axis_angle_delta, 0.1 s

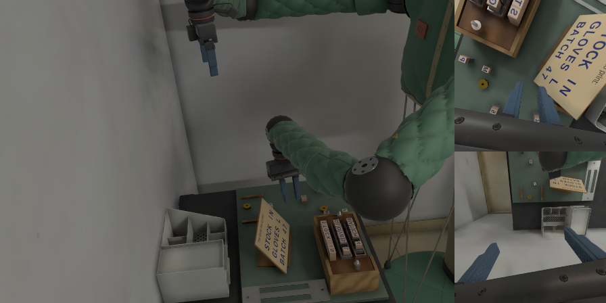R 746 -132 528, 0 0 -100, 0 100 0, 110. L 585 19 128, -1 22 -97, 100 1 -1, 25. Camera 904 1076 961, -12 -85 -51, -97 21 -13

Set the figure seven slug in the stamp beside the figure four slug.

right position: 0.0 0.0 0.0
left position: 2.3 -5.1 -1.1; rotation: -0.04 -0.17 0.98 2.5
